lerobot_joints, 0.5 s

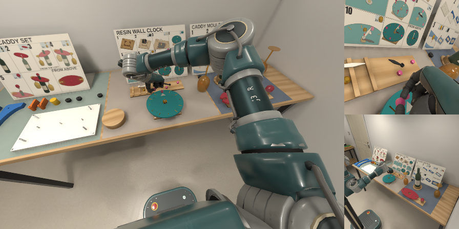R joints 106 14 -117 83 -105 87 -61, 625 -44 66, 0 -1 -100, 65 -76 1, 3, tips 18 33 106, 18 59 108, 7 44 63, -10 42 56, -22 41 52. Torso joints 580. Base. Head -14 53. Camera 126 -20 493, 59 -14 -80, -24 -97 0
{"j1.pos": 105.9, "j2.pos": 13.8, "j3.pos": -116.7, "j4.pos": 83.0, "j5.pos": -105.3, "j6.pos": 87.3, "j7.pos": -61.2, "grip.pos": 3, "thumb_x.pos": 18.0, "thumb_y.pos": 33.2, "thumb_z.pos": 106.0, "index_x.pos": 18.5, "index_y.pos": 58.9, "index_z.pos": 108.3, "middle_x.pos": 6.6, "middle_y.pos": 44.2, "middle_z.pos": 63.3, "ring_x.pos": -10.3, "ring_y.pos": 42.0, "ring_z.pos": 56.3, "little_x.pos": -21.6, "little_y.pos": 41.3, "little_z.pos": 51.5, "t1.pos": 580.4, "forward.pos": 0.0, "left.pos": 0.0, "turn_left.pos": 0.0, "pan.pos": -13.7, "tilt.pos": 52.8}

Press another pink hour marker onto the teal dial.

{"j1.pos": 107.3, "j2.pos": 11.6, "j3.pos": -114.5, "j4.pos": 94.9, "j5.pos": -102.8, "j6.pos": 93.0, "j7.pos": -49.0, "grip.pos": 0, "thumb_x.pos": 17.8, "thumb_y.pos": 37.0, "thumb_z.pos": 103.5, "index_x.pos": 19.6, "index_y.pos": 52.9, "index_z.pos": 105.3, "middle_x.pos": 6.6, "middle_y.pos": 44.3, "middle_z.pos": 63.3, "ring_x.pos": -10.5, "ring_y.pos": 42.2, "ring_z.pos": 56.1, "little_x.pos": -21.2, "little_y.pos": 41.3, "little_z.pos": 51.4, "t1.pos": 580.4, "forward.pos": -0.1, "left.pos": 0.0, "turn_left.pos": 0.0, "pan.pos": -13.6, "tilt.pos": 52.7}
